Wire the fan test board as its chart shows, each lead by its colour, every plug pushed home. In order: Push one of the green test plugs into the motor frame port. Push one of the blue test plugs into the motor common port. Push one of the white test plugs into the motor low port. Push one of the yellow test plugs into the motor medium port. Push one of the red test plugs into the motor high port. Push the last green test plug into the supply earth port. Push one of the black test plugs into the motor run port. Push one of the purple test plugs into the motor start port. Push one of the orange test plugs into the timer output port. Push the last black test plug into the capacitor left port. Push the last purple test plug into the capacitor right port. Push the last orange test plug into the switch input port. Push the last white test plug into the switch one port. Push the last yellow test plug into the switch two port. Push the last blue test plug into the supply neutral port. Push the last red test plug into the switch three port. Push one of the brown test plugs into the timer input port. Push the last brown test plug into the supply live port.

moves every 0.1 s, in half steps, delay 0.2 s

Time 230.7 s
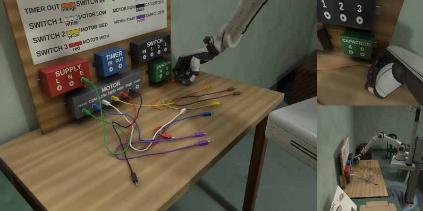C530 R519626522464588467432499573000t525560654i527578655m509561601r486557590l470556581e592500452

Rt500500499i499502500m500500499r500501499
R499508496t500493500i499507501m500500503r500500503l501500502
Rt500486502i498512501m500499505r500500506l500500504
Rt500485502i498514502m500499505r500499506
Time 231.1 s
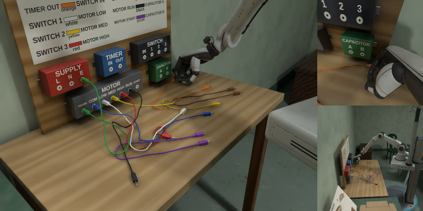C530 R519626522464588467432499573000t524559654i527578655m509562598r486558587l469557578e592500452

Rt500491500i498513503m500500503r500500503l500500502
Ri498510503m500501503r500500502l500499502
Rt500499499
Ri498507503l501499501
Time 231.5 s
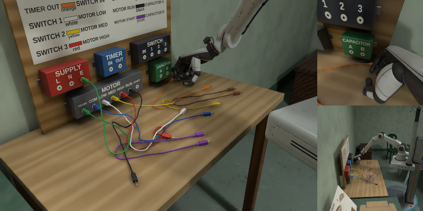C530 R519626522464588468432499573009t524544655i526588655m509561604r486557593l469557583e592500452

R501508496i498505503l501499501
Ri499499501
Rt500504499i500498499m500500499r500500499
R503504497t501511496i502491496m500500496r500500496l500501497
